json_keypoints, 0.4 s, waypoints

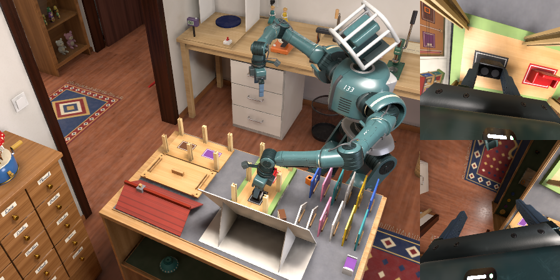R 400 -257 258, 0 1 -100, 18 98 1, 110. L 582 210 70, 15 -14 -98, -72 -70 0, 47. Base. Camera 1044 1362 1419, -17 -74 -65, -96 28 -6
{"right": {"points": [399.7, -257.8, 377.7, 388.2, -321.2, 257.4, 411.0, -193.2, 258.0]}, "left": {"points": [564.1, 227.0, 187.5, 557.6, 186.3, 69.9, 605.6, 233.1, 70.2]}, "base": [0.0, 0.0, 0.000]}

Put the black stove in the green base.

{"right": {"points": [400.1, -257.8, 377.5, 388.5, -321.2, 257.2, 411.3, -193.2, 257.8]}, "left": {"points": [564.1, 227.2, 186.4, 553.0, 182.0, 68.8, 610.2, 237.9, 69.2]}, "base": [-0.1, -0.1, 0.000]}
